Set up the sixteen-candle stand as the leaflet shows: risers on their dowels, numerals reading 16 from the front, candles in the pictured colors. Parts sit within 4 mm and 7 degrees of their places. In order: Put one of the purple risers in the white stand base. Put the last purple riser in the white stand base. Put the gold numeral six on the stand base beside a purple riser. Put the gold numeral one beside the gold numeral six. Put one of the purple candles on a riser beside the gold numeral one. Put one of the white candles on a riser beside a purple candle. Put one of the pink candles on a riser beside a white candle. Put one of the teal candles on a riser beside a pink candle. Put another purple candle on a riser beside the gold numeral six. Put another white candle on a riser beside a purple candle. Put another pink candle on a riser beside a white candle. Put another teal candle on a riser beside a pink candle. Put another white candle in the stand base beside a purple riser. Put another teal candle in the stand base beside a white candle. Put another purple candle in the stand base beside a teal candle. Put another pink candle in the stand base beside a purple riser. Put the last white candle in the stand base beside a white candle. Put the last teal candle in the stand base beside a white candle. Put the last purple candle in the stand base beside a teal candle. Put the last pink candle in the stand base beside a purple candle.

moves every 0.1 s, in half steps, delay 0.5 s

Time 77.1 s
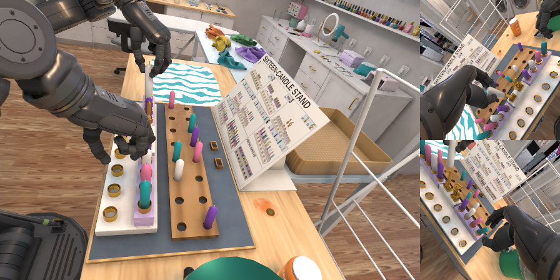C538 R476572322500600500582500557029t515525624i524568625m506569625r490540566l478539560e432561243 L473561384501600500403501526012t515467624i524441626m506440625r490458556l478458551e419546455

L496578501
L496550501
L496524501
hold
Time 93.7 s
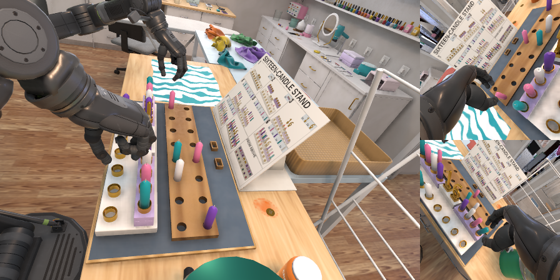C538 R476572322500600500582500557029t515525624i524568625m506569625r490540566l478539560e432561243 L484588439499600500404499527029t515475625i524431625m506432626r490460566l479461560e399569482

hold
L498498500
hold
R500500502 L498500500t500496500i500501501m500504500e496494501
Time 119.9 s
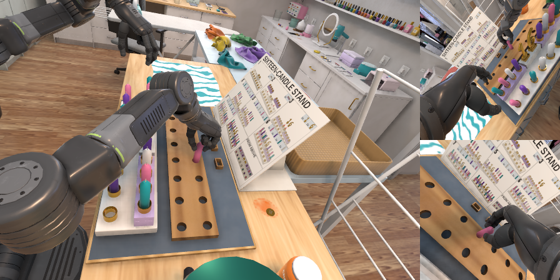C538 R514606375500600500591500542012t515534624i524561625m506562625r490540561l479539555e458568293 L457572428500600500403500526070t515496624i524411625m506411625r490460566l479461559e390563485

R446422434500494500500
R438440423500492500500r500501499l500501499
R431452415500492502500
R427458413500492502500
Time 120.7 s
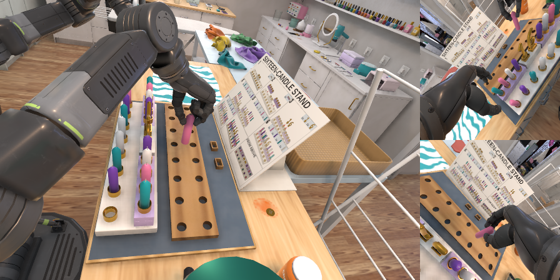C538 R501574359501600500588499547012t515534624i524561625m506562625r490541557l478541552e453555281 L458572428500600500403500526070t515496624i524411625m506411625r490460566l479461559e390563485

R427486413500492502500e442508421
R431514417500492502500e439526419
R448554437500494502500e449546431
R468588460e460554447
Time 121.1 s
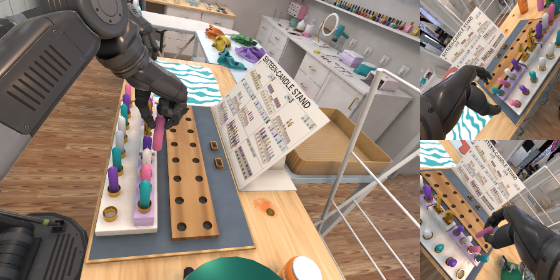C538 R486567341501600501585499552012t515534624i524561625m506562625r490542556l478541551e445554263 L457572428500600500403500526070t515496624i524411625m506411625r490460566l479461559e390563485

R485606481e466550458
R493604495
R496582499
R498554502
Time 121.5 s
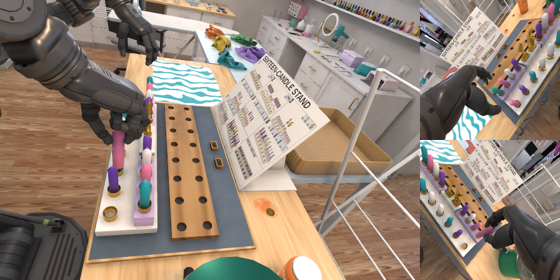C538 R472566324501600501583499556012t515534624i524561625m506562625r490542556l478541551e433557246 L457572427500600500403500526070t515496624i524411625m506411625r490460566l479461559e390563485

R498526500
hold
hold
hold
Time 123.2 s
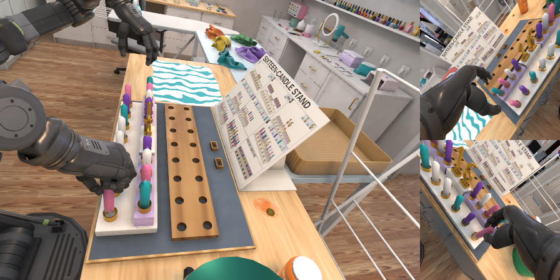C538 R470594320501600501582499558012t515534624i524561625m506562625r490543556l478541551e424571235 L458572427500600500403500526070t515496624i524411625m506411625r490460566l479461559e390563485

R498500500t500499500i500502500m500502500
R500494500t500498500i500503500m500502500
R498490500t500494500i500505500m500505500r500499501l500499501
R496476499r500499502l500499504
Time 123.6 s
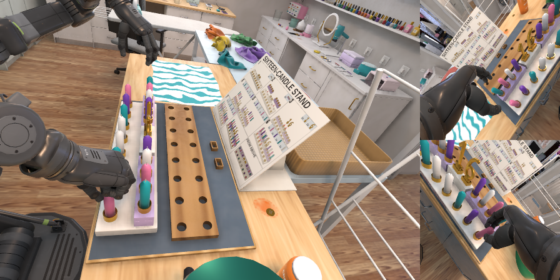C538 R469598320501600502582498558013t514533624i524560625m506562625r490543556l478541551e423573234 L458572427500600500403500526070t515496624i524411625m506411625r490460566l479461559e390563485

R490456498m500502500r500498506l500499503
R476432498t501493500i500507500m500505500l501499506
R460416495t501488500i500512500m500510500
R445412491498500502500t501484501i500516501m500515501r500500502l501499504e495462503 Le498500500
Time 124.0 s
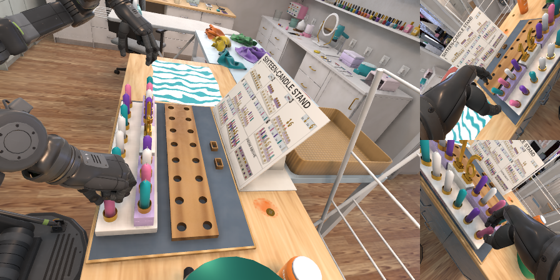C538 R469599320501600502582498558018t514531624i524564625m506565625r490543556l478541551e423573234 L458572427500600500403500526070t515496624i524411625m506411625r490460566l479461559e390563485

R439422490t500483500i500516500m500516500r500500502e491462503
R446440493498500502500i500511500m500511500r500500502 Le496496499
R463458494r500500502
R480476497r500500502
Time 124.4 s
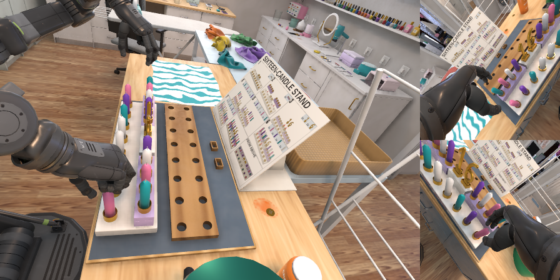C538 R467592320502600502582498558029t514525624i524568625m506569625r490541561l478540555e424570234 L458572427500600500403500526070t515496624i524411625m506411625r490460566l479461559e390563485

R492492499500500502500
hold
hold
hold
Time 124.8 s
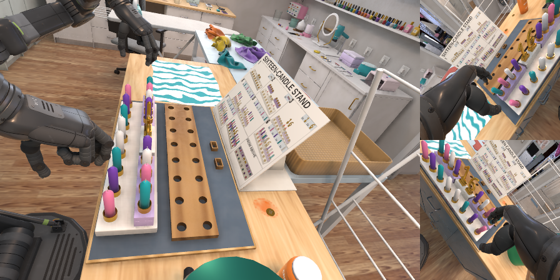C538 R456576318501600501582499557066t515507624i524587625m506587625r490541564l479539559e422564235 L457572427500600500403500526070t515496624i524411625m506411625r490460566l479461559e390563485

hold
hold
hold
hold
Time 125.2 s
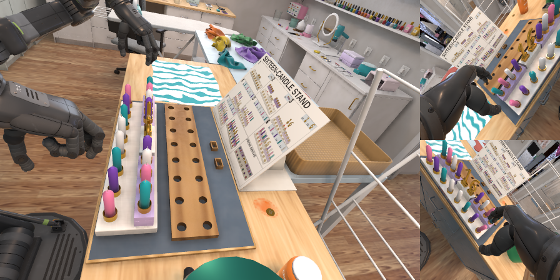C538 R454573318500600500582499557070t515504624i524589625m506589625r490541566l479539559e422562235 L457572427500600500403500526070t515496624i524411625m506411625r490460566l479461559e390563485

hold
hold
hold
hold
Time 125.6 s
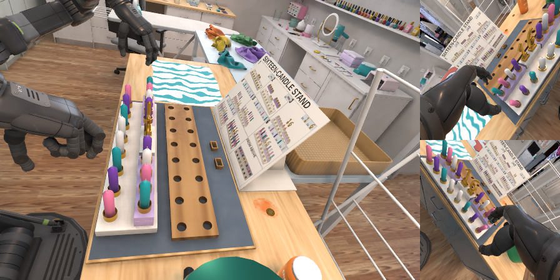C538 R454573318500600500582500557070t515504624i524589625m506589625r490541566l479539559e422562235 L457572427500600500403500526070t515496624i524411625m506411625r490460566l479461559e390563485

hold
hold
hold
hold
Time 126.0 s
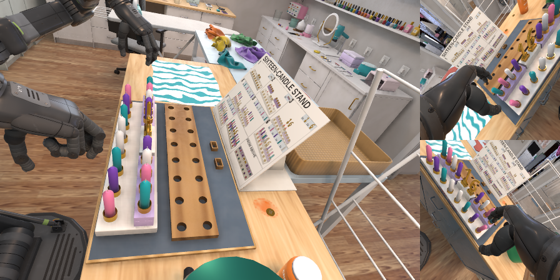C538 R454573318500600500582500557070t515504624i524589625m506589625r490541566l479539559e422562235 L457572427500600500403500526070t515496624i524411625m506411625r490460566l479461559e390563485

done
